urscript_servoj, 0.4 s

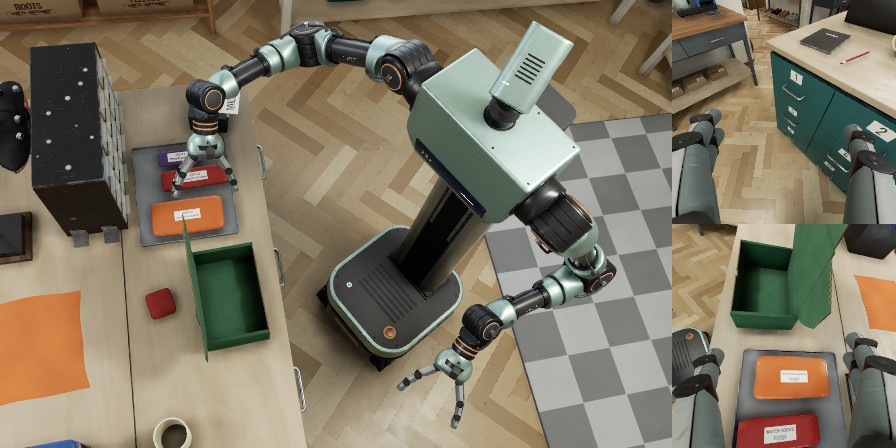R joints 5 58 94 90 -69 21, 533 -399 208, 43 51 -75, 88 -42 22, 126, tips 0 -75 146, 12 74 147, -12 74 147. L joints -35 23 131 -20 -48 135, 422 352 127, 80 26 -54, 29 -96 -4, 126, tips 0 75 145, 12 -74 147, -12 -74 147. Torso joints 859. Base. Camera 858 254 1652, -33 -24 -91, -76 64 11
servoj([0.0929, 1.0192, 1.6414, 1.5639, -1.2052, 0.3624]) # right
rq_move(0) # right
set_thumb([0.000, -0.075, 0.146]) # right
set_index([0.012, 0.074, 0.147]) # right
set_middle([-0.012, 0.074, 0.147]) # right
servoj([-0.6131, 0.4011, 2.2831, -0.3426, -0.8303, 2.3483]) # left
rq_move(0) # left
set_thumb([0.000, 0.075, 0.145]) # left
set_index([0.012, -0.074, 0.147]) # left
set_middle([-0.012, -0.074, 0.147]) # left
set_torso([0.859])
set_base([0.000, 0.000, 0.0000])

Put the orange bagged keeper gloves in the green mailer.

servoj([0.1045, 0.9967, 1.6462, 1.4962, -1.2240, 0.4554]) # right
rq_move(14) # right
set_thumb([0.000, -0.069, 0.148]) # right
set_index([0.012, 0.070, 0.148]) # right
set_middle([-0.012, 0.070, 0.148]) # right
servoj([-0.5904, 0.4489, 2.2958, -0.2347, -0.8625, 2.1797]) # left
rq_move(37) # left
set_thumb([0.000, 0.062, 0.146]) # left
set_index([0.012, -0.061, 0.147]) # left
set_middle([-0.012, -0.061, 0.147]) # left
